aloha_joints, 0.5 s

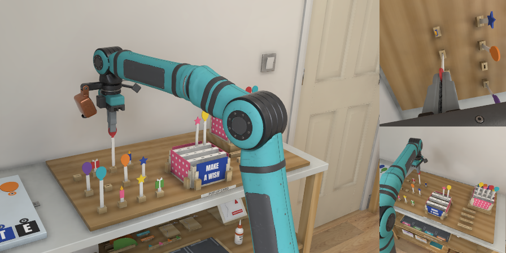R joints 9 11 79 0 90 -76, 759 -111 177, 0 0 -100, -92 40 0, 2. Base. Camera -136 785 654, 51 -78 -35, -83 -56 4
[0.159, 0.187, 1.377, 0.001, 1.572, -1.320, 0.02, 0.000, 0.000, 0.000]

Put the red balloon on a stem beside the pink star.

[0.302, 0.085, 1.361, 0.000, 1.693, -1.463, 0.00, 0.000, 0.000, 0.000]
